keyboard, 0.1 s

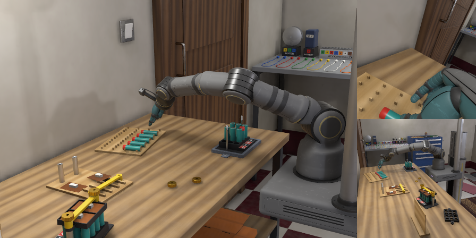R -110 512 1584, -46 87 15, 30 0 95, 12, tips 13 22 104, 13 56 106, 6 36 62. Base. Camera 573, -1 30 95, 100 3 0

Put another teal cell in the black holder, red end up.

> f1 s1
